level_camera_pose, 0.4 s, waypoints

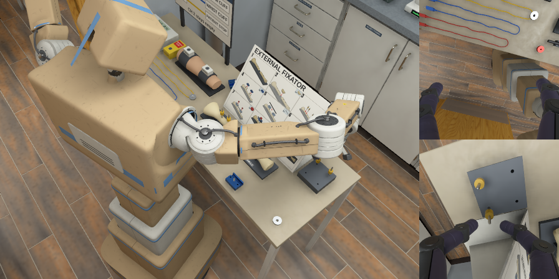R 406 1107 710, -4 99 11, -94 0 -35, 30, tips 0 -24 146, 0 23 146. L -310 888 1071, 0 100 0, 82 0 -57, 126, tips 0 75 146, 0 -74 147. Base. Camera 1215, 0 82 57, 100 0 0
R602777427496599511406500465030t500500500i500500500 L423722518500600500582500443126t500500500i500500500 B500500500

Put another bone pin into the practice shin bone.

R601787429496599511406500465030
